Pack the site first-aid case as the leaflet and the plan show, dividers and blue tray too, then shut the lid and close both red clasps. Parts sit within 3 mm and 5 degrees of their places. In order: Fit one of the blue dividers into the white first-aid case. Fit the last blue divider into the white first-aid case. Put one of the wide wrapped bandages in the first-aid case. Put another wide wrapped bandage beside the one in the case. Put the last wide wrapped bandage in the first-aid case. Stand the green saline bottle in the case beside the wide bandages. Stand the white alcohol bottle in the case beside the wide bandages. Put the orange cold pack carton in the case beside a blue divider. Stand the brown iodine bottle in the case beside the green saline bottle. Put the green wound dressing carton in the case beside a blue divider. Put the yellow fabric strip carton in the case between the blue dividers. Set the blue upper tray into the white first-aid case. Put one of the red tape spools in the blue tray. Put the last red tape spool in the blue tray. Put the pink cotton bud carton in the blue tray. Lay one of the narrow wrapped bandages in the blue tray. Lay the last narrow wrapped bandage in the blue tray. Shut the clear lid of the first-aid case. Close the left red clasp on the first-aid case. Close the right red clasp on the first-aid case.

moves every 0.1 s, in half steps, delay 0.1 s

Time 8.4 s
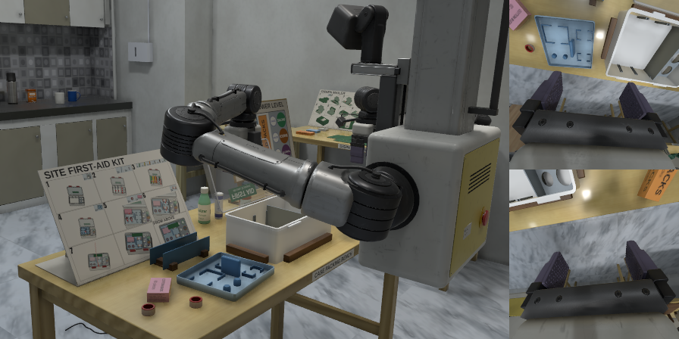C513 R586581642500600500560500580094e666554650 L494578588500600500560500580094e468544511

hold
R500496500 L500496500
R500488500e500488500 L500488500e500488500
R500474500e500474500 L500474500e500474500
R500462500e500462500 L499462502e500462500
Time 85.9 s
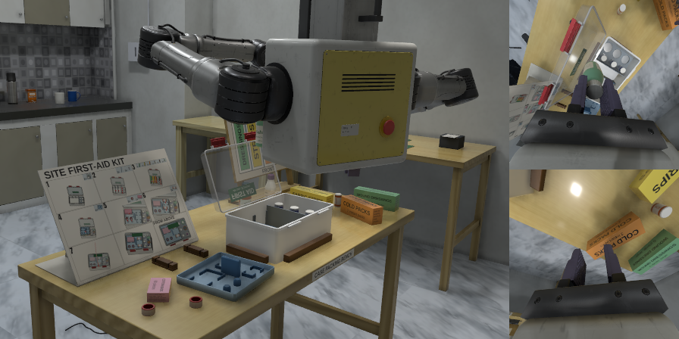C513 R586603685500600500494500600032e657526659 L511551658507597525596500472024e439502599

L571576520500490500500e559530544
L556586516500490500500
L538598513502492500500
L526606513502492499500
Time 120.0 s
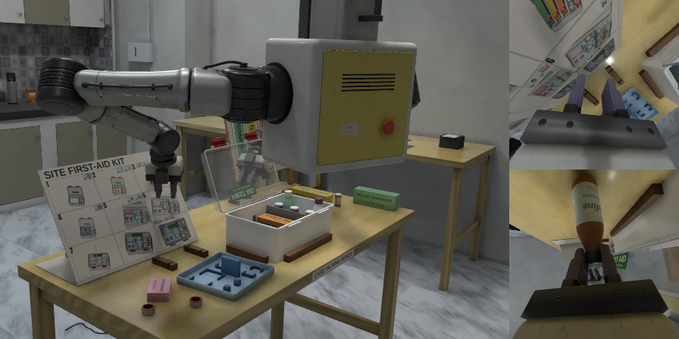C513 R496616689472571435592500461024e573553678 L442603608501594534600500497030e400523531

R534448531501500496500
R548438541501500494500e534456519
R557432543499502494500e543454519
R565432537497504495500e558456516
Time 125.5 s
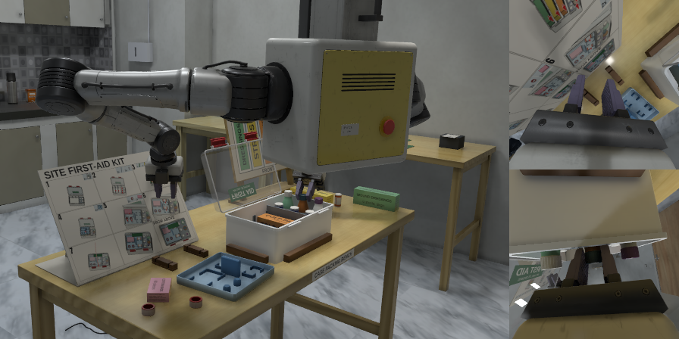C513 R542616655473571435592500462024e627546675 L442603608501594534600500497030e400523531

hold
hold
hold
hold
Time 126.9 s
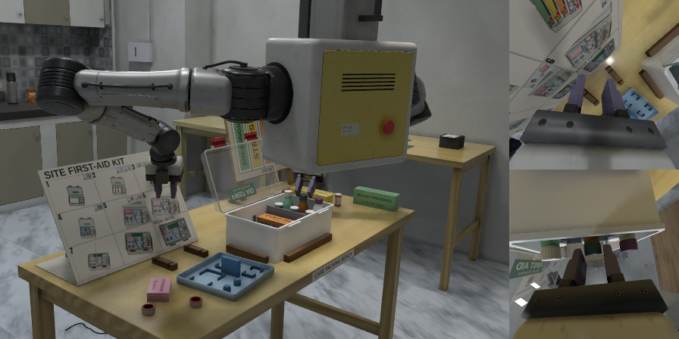C513 R543612655473571435592501462030e628545675 L442603608501594534600500497030e400523531

R534476531510484502500
R550492547514478503500
R561504560517472506500e522480493
R570512567519468507500
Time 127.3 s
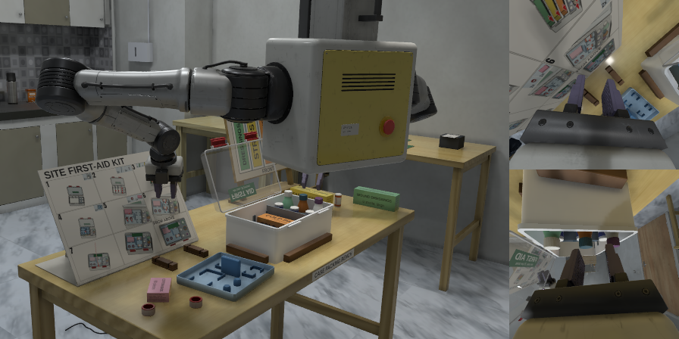C513 R551609663479576438596505474041e632541674 L442603608501594534600500497030e400523531

R571514569521466505500
R573516570521466505500
R571514571521466505500
R573514572521468505500
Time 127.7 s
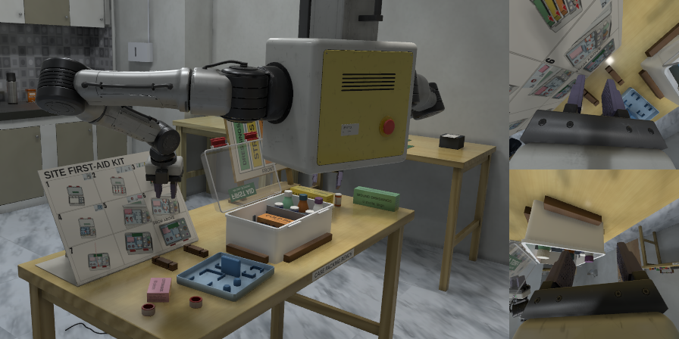C513 R566611677489583446599512499068e637538672 L442603608501594534600500497030e400523531

R571514571521466505500
R571516571521466505500e516488492
R571516571523466506500
R571514573523466506500
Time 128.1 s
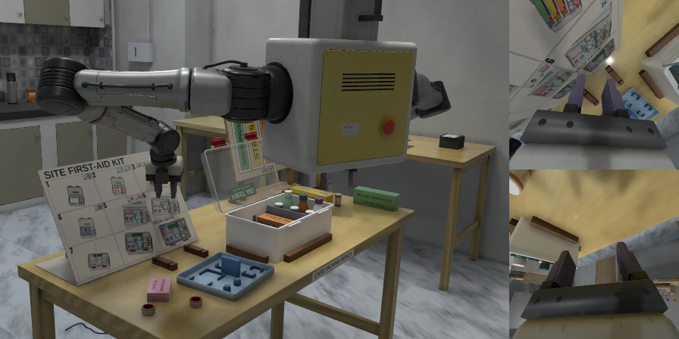C513 R580614692497591458596514525068e641537670 L442603608501594534600500497030e400523531

R571514571521466505500
R571514571521466505500
R571514571521468505500
R571514573523468506500
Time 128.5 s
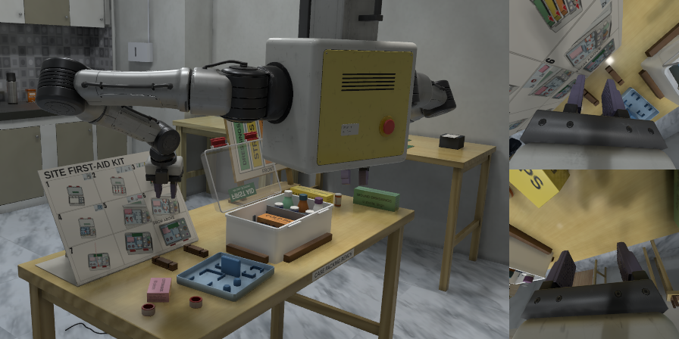C513 R595617707502596472586513549068e645536668 L442603608501594534600500497030e400523531

R569514573523466508500
R569514573521466507500e505496497
R569512571521466505500
R562510567521470505500
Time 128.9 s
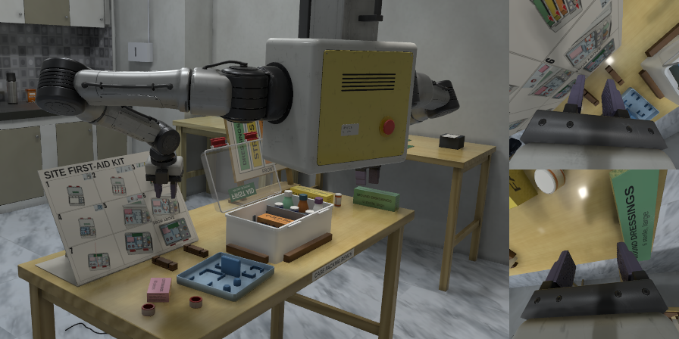C513 R610620722502599487571508570068e646536666 L442603608501594534600500497030e400523531

R554510557519474505500
R539508543514480503500
R524506527508488502500
R509502513504494501500
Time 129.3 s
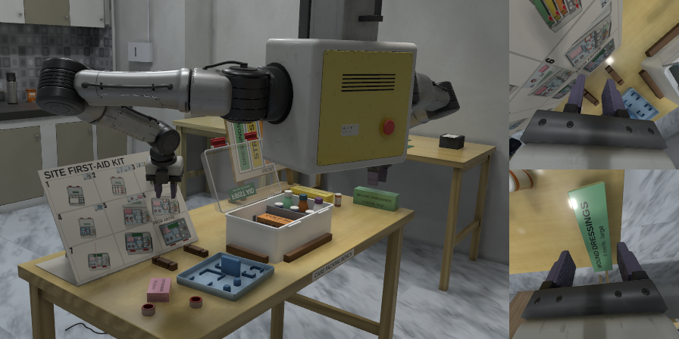C513 R620622733500600499558501581068e647537666 L442603608501594534600500497030e400523531

hold
R500500500
hold
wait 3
R498508500500502500493
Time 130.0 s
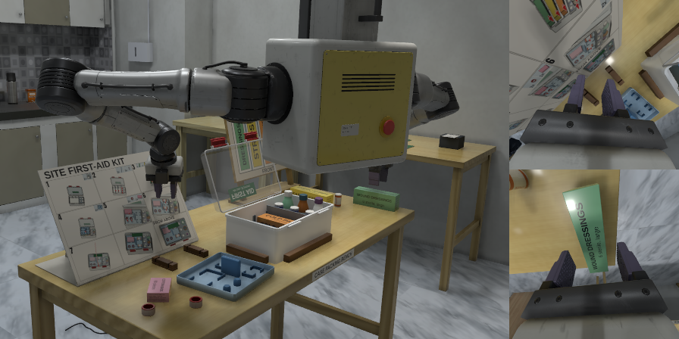C513 R621622733500600500557500582068e646537666 L442603608501594534600500497030e400523531

R499518498
R499530498
R499536498
R498538500500500500493
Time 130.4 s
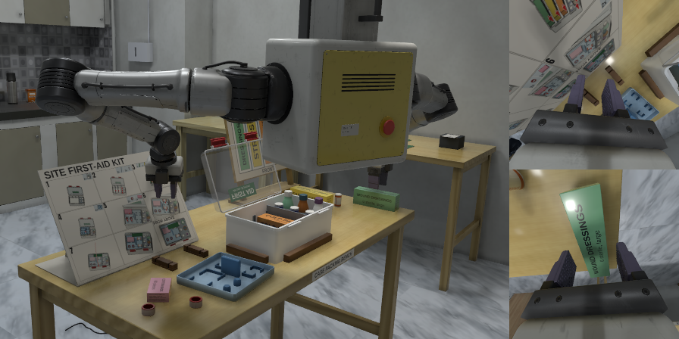C513 R621626733500600500557500582062e645539667 L442603608501594534600500497030e400523531

R500532500
R500522500
R500512500
hold
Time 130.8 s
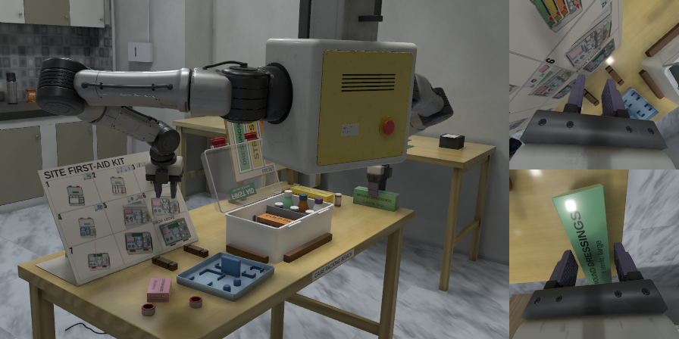C513 R620632733500600500557500582060e643542668 L442603608501594534600500497030e400523531

hold
R500500500500500500493
hold
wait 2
R500500500500500500493
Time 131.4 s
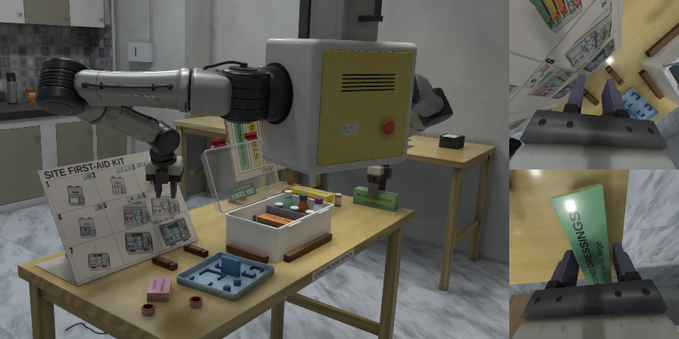C513 R620633733500600500557500582053e642542668 L442603608501594534600500497030e400523531

hold
R500500500500500500493
hold
R500500500500500500493
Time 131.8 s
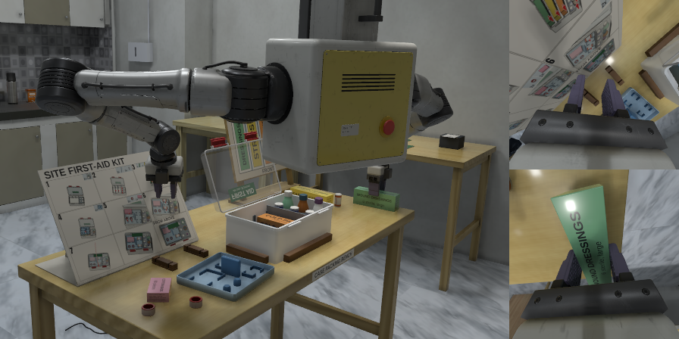C513 R620633733500600500557500582045e642542668 L442603608501594534600500497030e400523531

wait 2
R500494498
R499488498
R490476489
R481464479
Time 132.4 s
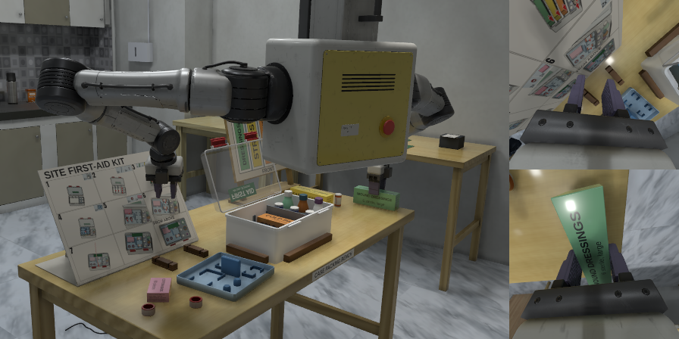C513 R620631733500600500557500582045e643542668 L442603608501594534600500497030e400523531

R466450461
R453440447500502502500
R444436437
R439434431498500501500e532468477
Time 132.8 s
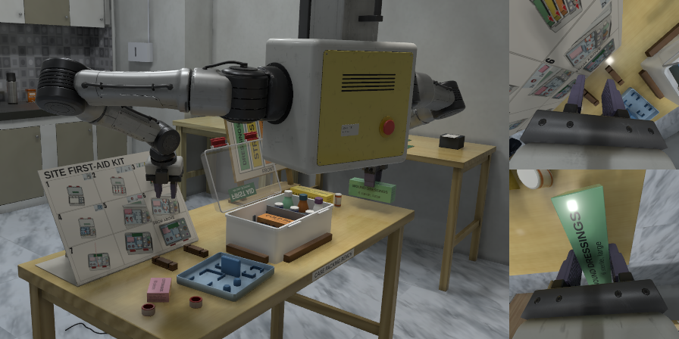C513 R613620724500600500558500581045e650536664 L442603608501594534600500497030e400523531

R437434429496500501500e525470482
R437434429
R437438429497502503500
R436442426
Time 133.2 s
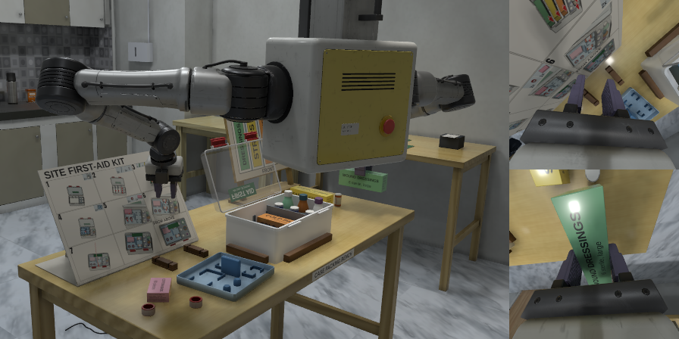C513 R600607709499600499558501581045e656530659 L442603608501594534600500497030e400523531

R432454425498500501500
R427468422496500501500
R421484419
R420494416
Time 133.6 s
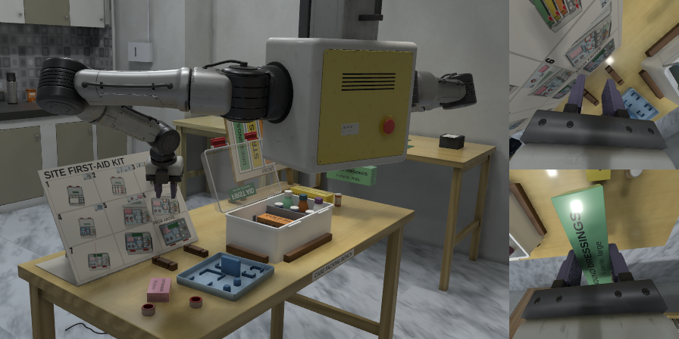C513 R586598694498600498559503581045e657529659 L442603608501594534600500497030e400523531

R420498414498500501500e461508532
R420500414e454508536
R420500416e447510540
R420500416498500501500
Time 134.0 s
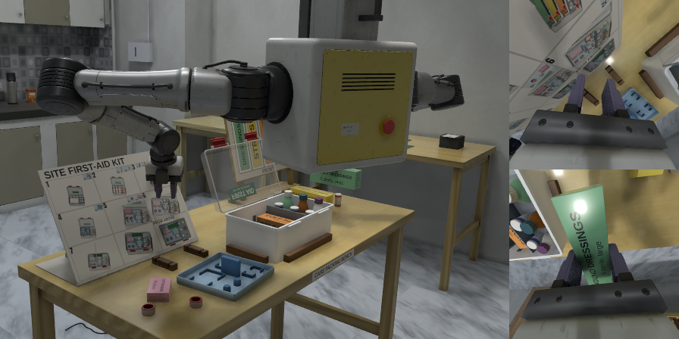C513 R569598676497600497559504581045e650530665 L442603608501594534600500497030e400523531

R420498416
R420500416498502501500
R420500416
R420500416498500501500e399522541
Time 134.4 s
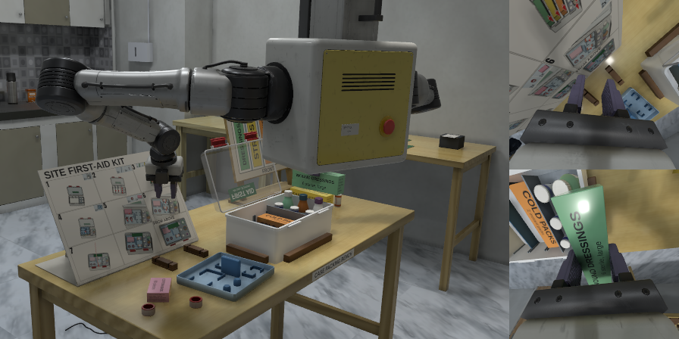C513 R552598659497600496560505580045e635535673 L442603608501594534600500497030e400523531

R420500414
R420500416498500501500
R420500416
R420500416
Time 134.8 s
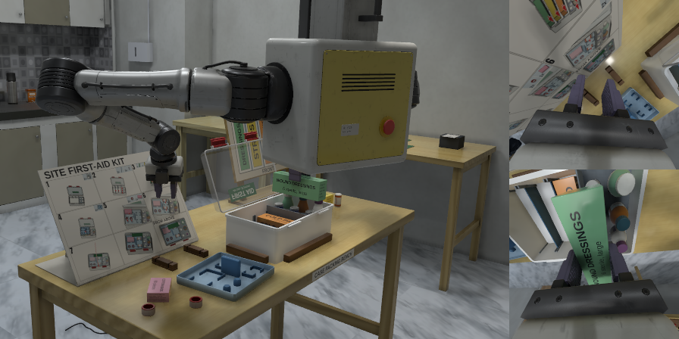C513 R536598641496600495560507580045e612540681 L442603608501594534600500497030e400523531

R422502417500500502500e370530501
R423508419497500503500e378528493
R430522425
R437540431498502501500
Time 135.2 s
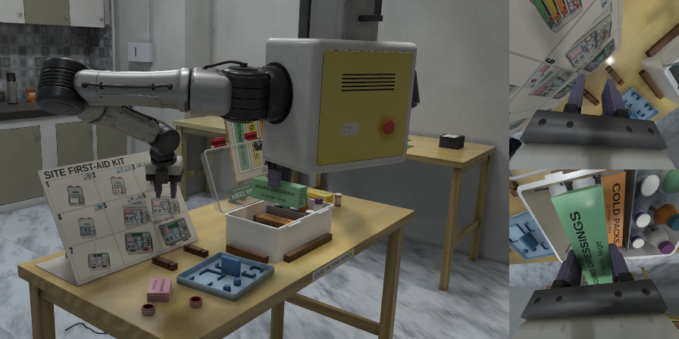C513 R519599624495600494560508580045e586547682 L442603608501594534600500497030e400523531

R447558440498502501500
R457568450
R471562466
R481548479500500502500
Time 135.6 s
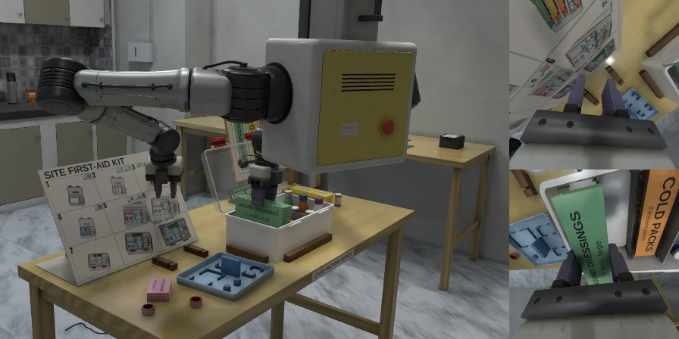C513 R509612612495600493561509579045e569557675 L442603608501594534600500497030e400523531

R492530492
R497516497
hold
R500500500
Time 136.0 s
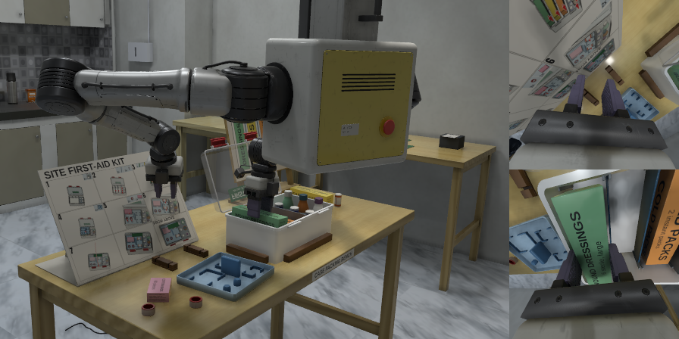C513 R507617610494600492560510579045e566563672 L442603608501594534600500497030e400523531

hold
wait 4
R500508500
R500518500
R500532500e503512495
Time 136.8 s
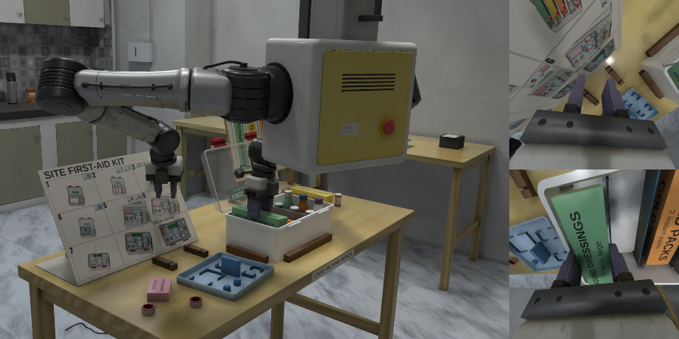C513 R507618610494600492560510579045e567563672 L442603608501594534600500497030e400523531

R500542500e506516493
R500544500e506518493
R500542500e506522491
R502532500e506516493
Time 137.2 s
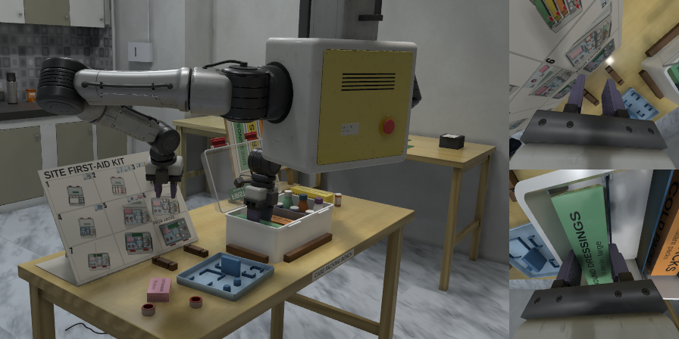C513 R507625610494600492561510579045e567566671 L442603608501594534600500497030e400523531

R502522500e503508497
R500512500
R500508500
R500504500
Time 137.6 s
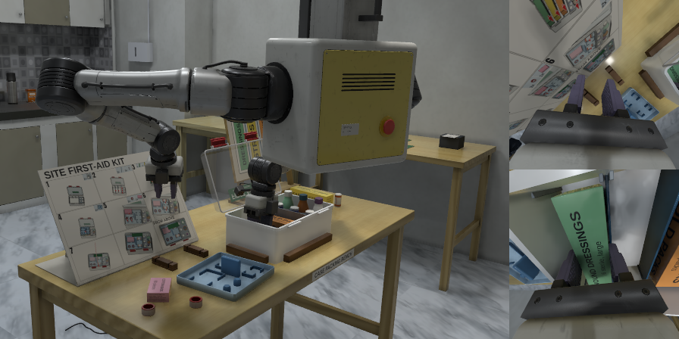C513 R507631610494600492560510579045e568569670 L442603608501594534600500497030e400523531

R500502500
hold
hold
R500500500500500502510
R500500500500500502505
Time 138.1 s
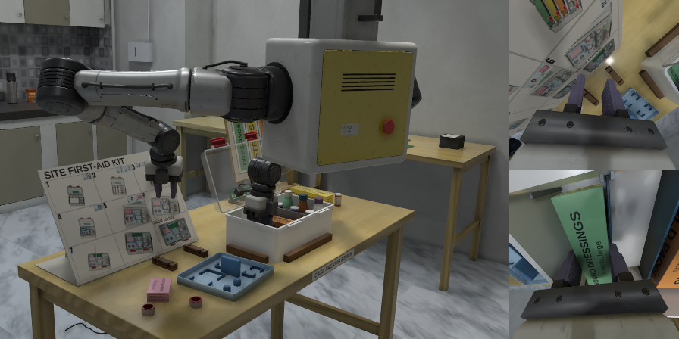C513 R507631610494600492560510579045e568569669 L442603608501594534600500497030e400523531

hold
hold
hold
hold
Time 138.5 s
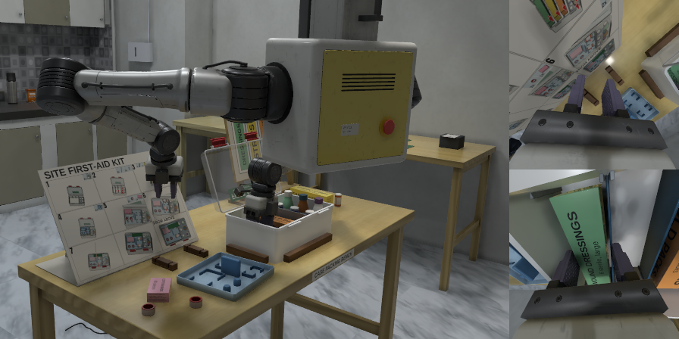C513 R507631610493599492560510579050e568569669 L442603608501594534600500497030e400523531

R500498500495500503500
R499494498485500511500
R499492498475500518500
R499490498472500522500
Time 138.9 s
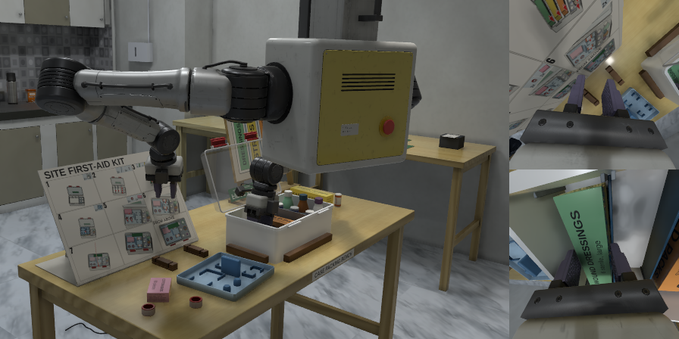C513 R507630610489598485560519578050e571569670 L442603608501594534600500497030e400523531

R498488500472500522500
R497486497474500520500
R499490498480500516500
R499494498487500511500
